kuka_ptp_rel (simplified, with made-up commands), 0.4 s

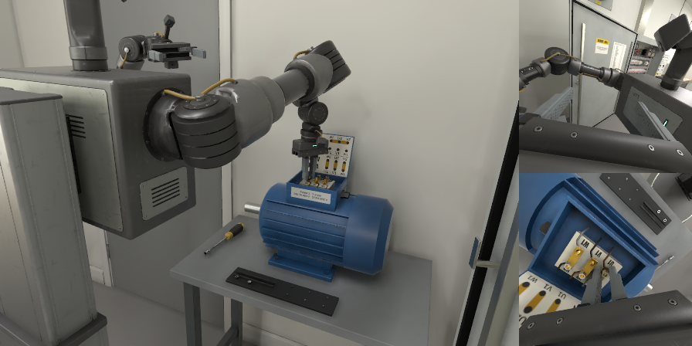R joints 107 12 -128 66 -64 28 88, 648 -212 303, 0 0 -100, -84 55 0, 15. L joints 72 29 -24 116 -58 44 -89, 370 61 673, -46 -89 -7, -88 46 -6, 110. Torso joints 779. Base. Camera -394 -632 701, 81 47 -33, 51 -86 2

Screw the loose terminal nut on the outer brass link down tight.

R: PTP_REL {A1 0.01, A2 0.11, A3 0.41, A4 -0.03, A5 -0.37, A6 -0.10, A7 -47.94}
L: PTP_REL {A1 0.06, A2 0.01, A3 0.06, A4 -0.02, A5 0.00, A6 0.04, A7 0.08}
